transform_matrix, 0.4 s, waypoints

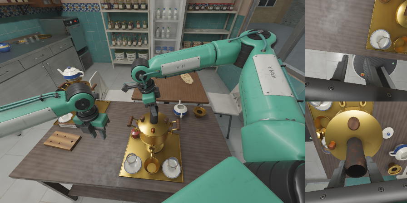R 494 -239 1033, -9 -22 -97, 92 -40 0, 40. L 501 21 991, 0 1 -100, -58 -82 -1, 33. Base. Head -27 40. Camera 132 -41 1435, 68 -35 -65, -46 -89 0
right matrix: 0.390 0.916 -0.094 0.494 0.889 -0.401 -0.221 -0.239 -0.240 0.003 -0.971 1.033; gripper: 0.040
left matrix: 0.817 -0.577 0.004 0.501 -0.577 -0.817 0.007 0.021 0.000 -0.008 -1.000 0.991; gripper: 0.033
base: 0.000 0.000 0.000
head: -0.480 0.700

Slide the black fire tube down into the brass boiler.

right matrix: 0.390 0.916 -0.094 0.493 0.889 -0.401 -0.220 -0.239 -0.239 0.003 -0.971 1.021; gripper: 0.027
left matrix: 0.817 -0.577 0.005 0.501 -0.577 -0.817 0.007 0.022 0.000 -0.008 -1.000 0.991
